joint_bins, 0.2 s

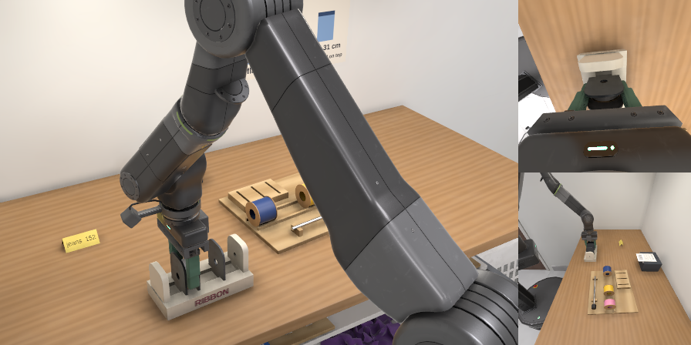R joints 15 53 85 -1 42 -73, 547 -199 57, 0 -1 -100, 85 -53 0, 55. Torso joints 481. Camera 60 507 737, 38 -79 -49, -90 -44 1

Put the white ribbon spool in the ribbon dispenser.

128 128 128 129 128 127 104 128
